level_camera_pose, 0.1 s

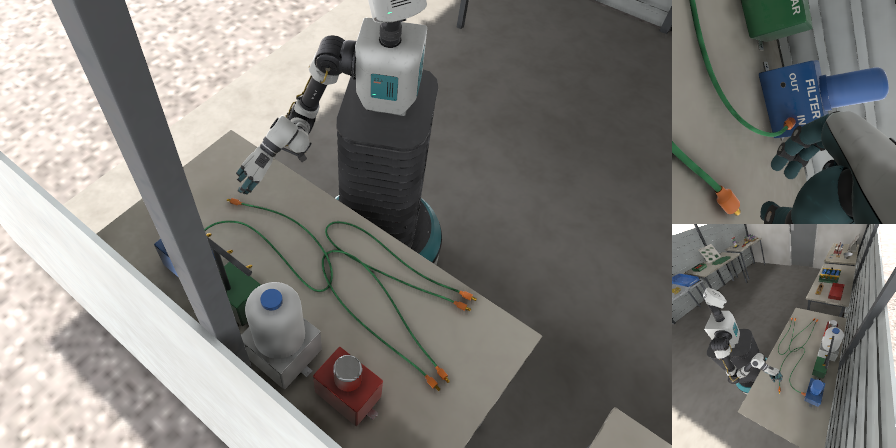R -323 1509 1234, -60 80 1, -24 -17 -96, 28, tips 15 25 124, 23 68 125, 6 69 125, -10 41 66, -22 39 59. Base. Camera 1608, -2 81 58, 100 2 0
R419877558440580501476483404028t500500500i500500500m500500500r500500500l500500500 B500500500

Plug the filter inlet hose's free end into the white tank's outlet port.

R421879559441580502476484404029
